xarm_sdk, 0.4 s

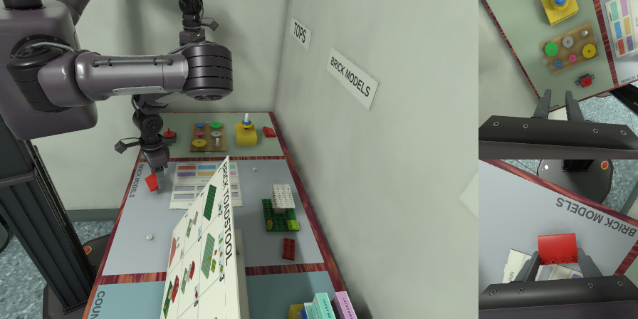R 257 -121 48, 0 0 -100, -6 100 0, 62. L 516 203 291, 0 0 -100, -78 -63 0, 25. Base. Camera 146 -841 642, 40 70 -59, 88 -47 4
right.set_servo_cartesian([256.5, -121.1, 47.6, 180.0, 0.0, -176.6])
right.set_gripper_position(482)
left.set_servo_cartesian([515.7, 203.0, 290.7, 179.9, -0.1, -51.0])
left.set_gripper_position(191)
base.move(0.0, 0.0, 0.0)

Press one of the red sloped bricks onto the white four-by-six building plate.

right.set_servo_cartesian([329.2, -180.2, 77.5, 179.8, -1.1, -205.3])
right.set_gripper_position(405)
left.set_servo_cartesian([515.6, 201.6, 291.0, 179.9, -0.1, -51.0])
base.move(-0.1, 0.1, 0.0)
